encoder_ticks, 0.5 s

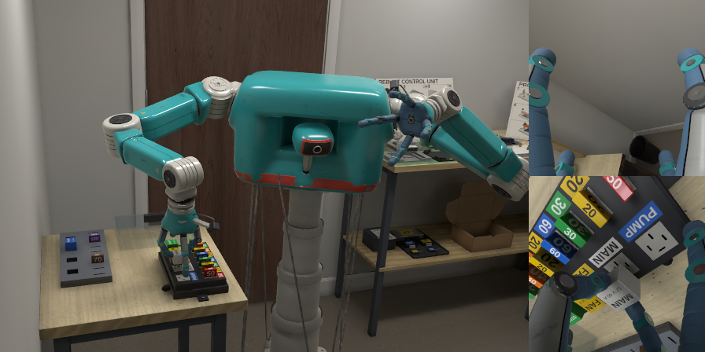R joints 64 51 -63 93 83 -98 115, 454 -268 79, -17 -9 -98, 46 -89 0, 22, tips 0 -17 123, 77 0 122, 0 19 123, -75 0 122. L joints 40 58 -7 139 -131 60 -55, 461 188 420, 82 -57 -11, -57 -82 -5, 126, tips 0 73 123, 73 0 123, 0 -73 123, -73 0 123. Torso joints 491. Base. Camera 1643 71 705, -94 -11 -33, -14 99 5
2771,2632,1331,3103,2995,935,3355,22,0,-17,123,77,0,122,0,19,123,-75,0,122,2500,2704,1970,3634,555,2726,1426,126,0,73,123,73,0,123,0,-73,123,-73,0,123,491,0,0,2048

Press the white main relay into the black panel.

2759,2625,1325,3099,2982,948,3355,6,0,15,97,76,0,122,0,-24,82,-76,0,121,2500,2703,1970,3634,555,2726,1426,126,0,73,123,73,0,123,0,-73,123,-73,0,123,491,0,0,2048
